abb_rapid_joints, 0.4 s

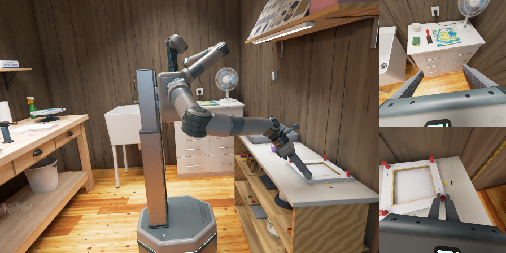R joints 15 80 -29 108 -137 57 60, 583 -626 834, 57 -26 -78, -42 -91 0, 15. L joints 121 8 75 137 -72 -68 102, 227 711 1142, 22 66 -72, 97 -17 15, 128. Torso joints 664. Base. Camera 44 -1502 1303, 6 97 -25, 100 -7 -5
T_ROB_R: MoveAbsJ [15.0,80.1,-28.9,107.9,-136.8,56.8,60.4], vmax, fine, tool0;
T_ROB_R: g_MoveTo 14.8;
T_ROB_L: MoveAbsJ [121.4,7.9,74.6,137.4,-72.5,-67.6,102.0], vmax, fine, tool0;
T_ROB_L: g_MoveTo 128.0;
Set_torso [664.0];
Set_base [0.0,0.0,0.0];

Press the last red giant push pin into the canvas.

T_ROB_R: MoveAbsJ [16.1,80.1,-28.9,107.7,-134.2,58.1,58.6], vmax, fine, tool0;
T_ROB_R: g_MoveTo 0.0;
T_ROB_L: MoveAbsJ [121.5,7.7,74.5,137.4,-72.7,-67.5,102.2], vmax, fine, tool0;
Set_torso [662.9];
Set_base [0.1,0.0,0.0];
